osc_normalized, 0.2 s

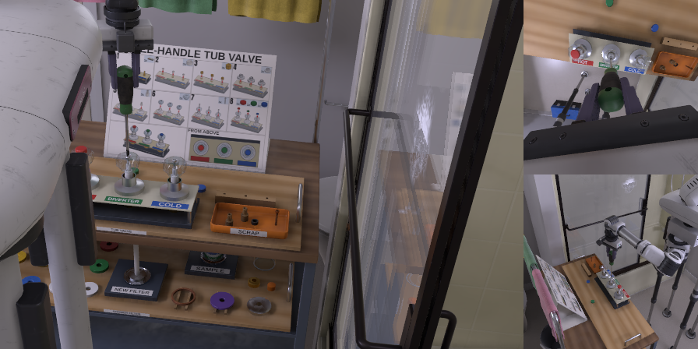R 588 -196 1164, -1 1 -100, 22 -97 -1, 31. Base. Camera -644 -339 1700, 85 -10 -52, -8 -99 7

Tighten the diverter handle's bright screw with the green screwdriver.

[-0.005, 0.002, 0.000, -0.002, 0.000, 0.703, 0.61, 0.000, 0.000, 0.000]
